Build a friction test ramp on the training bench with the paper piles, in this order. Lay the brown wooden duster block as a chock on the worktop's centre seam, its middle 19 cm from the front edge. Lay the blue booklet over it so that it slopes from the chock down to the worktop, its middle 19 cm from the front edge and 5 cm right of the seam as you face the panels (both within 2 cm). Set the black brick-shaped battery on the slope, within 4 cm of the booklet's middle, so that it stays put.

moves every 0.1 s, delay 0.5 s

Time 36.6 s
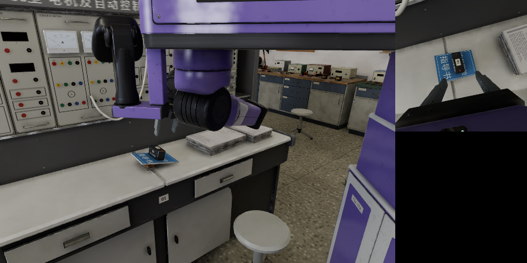C520 R465600518479594528581501558080e558566485

hold
R500500499
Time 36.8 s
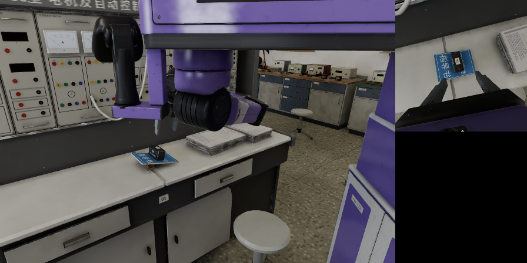C520 R465598517480594528581500558080e558564485

hold
R500499499
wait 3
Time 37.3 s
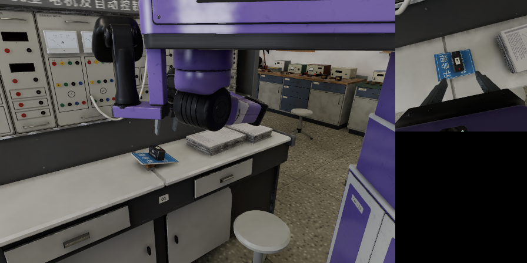C520 R465599517480594528581500558080e557564485

hold
hold
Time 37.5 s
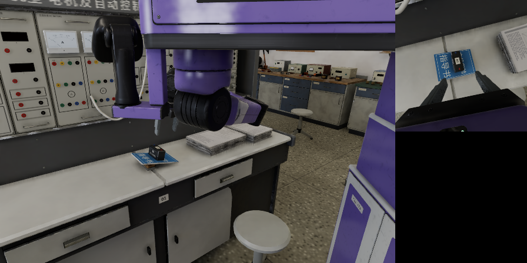C520 R465599517480594528581500558080e557564485

hold
hold
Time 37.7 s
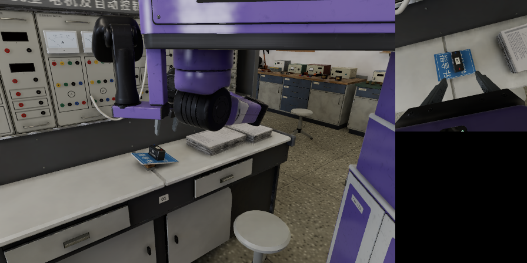C520 R465599517480594528581500558080e557564485

hold
hold
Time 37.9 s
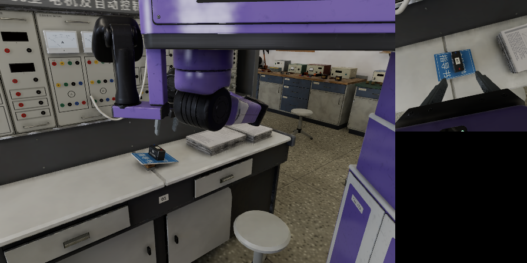C520 R465599517480594528581500558080e557564485

hold
hold
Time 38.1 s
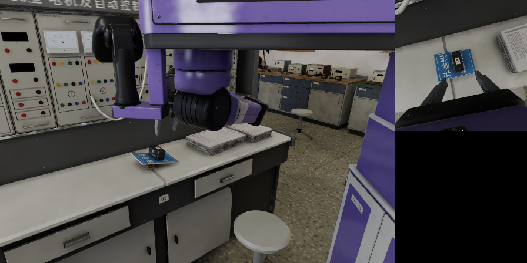C520 R465599517480594528581500558080e557564485

done
